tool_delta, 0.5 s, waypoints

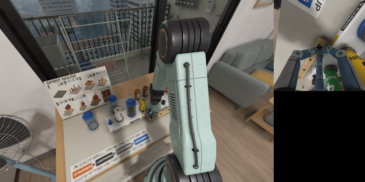R 108 680 439, 0 100 1, -44 -1 90, 13, tips 0 -13 146, 13 7 146, -12 7 146. Base. Camera 749, 0 71 70, 100 0 0

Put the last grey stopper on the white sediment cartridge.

R512506380501500499488t500509495i487494493m513492493 B500500500
